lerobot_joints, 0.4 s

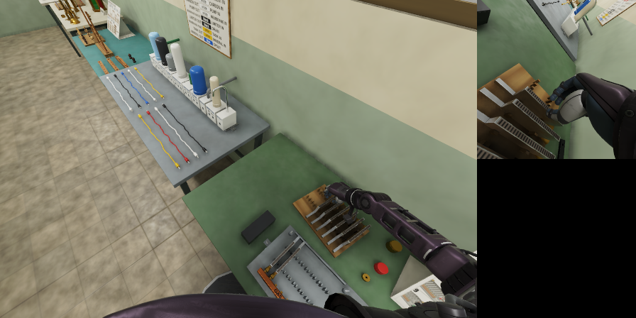R joints 17 56 -45 76 73 -23 -35, 460 -350 100, 11 -15 -98, 83 55 1, 16, tips 13 25 104, 20 53 105, 5 53 105, -9 34 55, -18 32 50. Torso joints 901. Base. Camera 124 1 793, 59 4 -80, 6 -100 0
{"j1.pos": 16.8, "j2.pos": 55.7, "j3.pos": -45.1, "j4.pos": 75.6, "j5.pos": 72.5, "j6.pos": -23.5, "j7.pos": -34.7, "grip.pos": 19, "thumb_x.pos": 12.5, "thumb_y.pos": 25.2, "thumb_z.pos": 104.4, "index_x.pos": 19.6, "index_y.pos": 53.4, "index_z.pos": 105.1, "middle_x.pos": 5.0, "middle_y.pos": 53.4, "middle_z.pos": 105.3, "ring_x.pos": -8.5, "ring_y.pos": 34.1, "ring_z.pos": 55.1, "little_x.pos": -18.1, "little_y.pos": 32.4, "little_z.pos": 50.2, "t1.pos": 900.8, "forward.pos": 0.0, "left.pos": 0.0, "turn_left.pos": 0.0}

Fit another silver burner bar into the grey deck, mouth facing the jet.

{"j1.pos": 16.7, "j2.pos": 55.5, "j3.pos": -45.1, "j4.pos": 74.7, "j5.pos": 73.6, "j6.pos": -23.2, "j7.pos": -35.2, "grip.pos": 19, "thumb_x.pos": 12.6, "thumb_y.pos": 25.2, "thumb_z.pos": 104.2, "index_x.pos": 19.9, "index_y.pos": 53.3, "index_z.pos": 105.0, "middle_x.pos": 5.0, "middle_y.pos": 53.2, "middle_z.pos": 105.0, "ring_x.pos": -8.6, "ring_y.pos": 34.2, "ring_z.pos": 55.0, "little_x.pos": -17.6, "little_y.pos": 32.3, "little_z.pos": 50.5, "t1.pos": 900.8, "forward.pos": 0.0, "left.pos": 0.0, "turn_left.pos": 0.0}
